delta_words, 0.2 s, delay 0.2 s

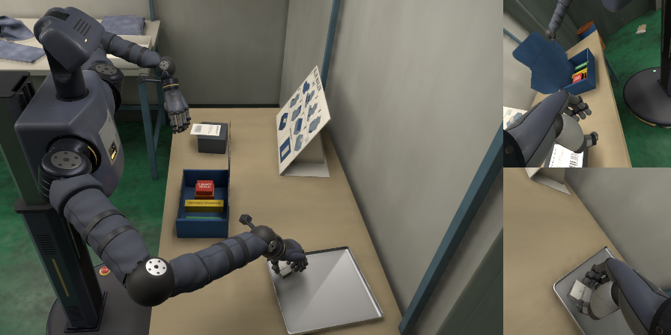R 138 968 746, 0 100 1, 82 0 57, 32, tips 15 23 124, 21 69 126, 4 70 125, -13 70 122, -27 74 109. L -254 864 1298, 0 100 0, -41 0 91, 34, tips 15 -23 124, 21 -72 125, 4 -71 125, -12 -72 122, -28 -74 109. Base. Camera 1780, 3 63 78, 100 -4 0

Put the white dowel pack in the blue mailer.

R down 11 near 1 tipaway 0 close 16t501512497i500492498m500496500r500493500l500491500 L right 0 open 1t500500500i500501500m500500500l500501500
